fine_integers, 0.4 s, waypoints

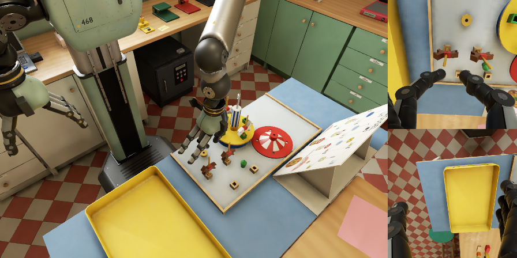R 426 -299 396, 0 0 -100, 0 100 0, 126, tips 0 -75 145, 23 74 147, 0 74 147, -23 74 147. L 568 79 194, -1 0 -100, 1 100 0, 18, tips 0 19 145, 23 -103 129, 0 -17 147, -23 -100 131. Base. Camera 913 -256 811, -52 40 -76, 62 78 -2
42565,-29907,39615,-7,-31396,7,12610,0,-7533,14508,2303,7366,14673,0,7366,14673,-2303,7366,14673,56774,7931,19382,-226,-31319,22,1845,0,1893,14518,2303,-10259,12897,0,-1722,14705,-2303,-10047,13111,0,0,0

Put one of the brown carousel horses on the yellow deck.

42540,-29887,39633,-6,-31394,-12,12610,0,-7528,14510,2303,7360,14675,0,7361,14675,-2303,7360,14675,58090,6178,16678,-98,-31390,-6,1831,0,1922,14514,2303,-10266,12889,0,-1734,14700,-2303,-10357,12803,15,19,2
